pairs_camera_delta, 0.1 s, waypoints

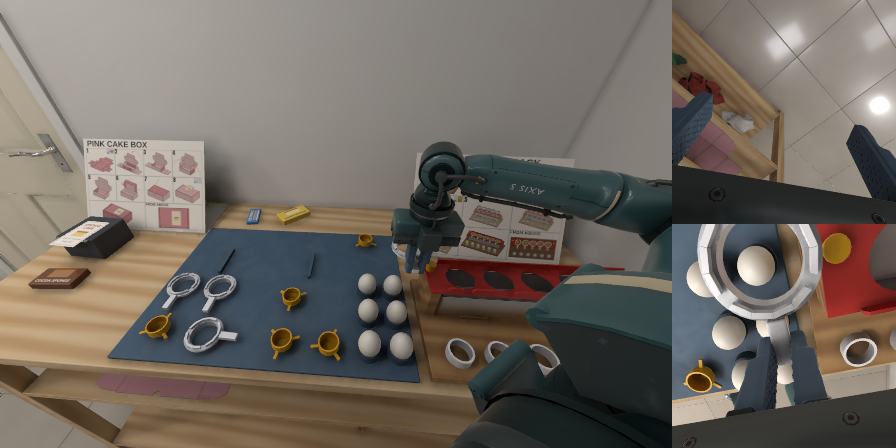R 157 84 490, 0 82 58, 100 5 -6, 13. L -553 296 108, 0 81 58, -86 30 -41, 110. Base. Head -31 35. Camera 511, 0 -81 -58

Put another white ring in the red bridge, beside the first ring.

R: position x=+115 y=-2 z=-9 rotation rx=-0.3 ry=+0.2 rz=+0.0 grip=-13 | L: position x=+0 y=+0 z=+0 | base forward=+0 left=+0 turn_left=+0.0 | head pan=+0.4 tilt=+0.0
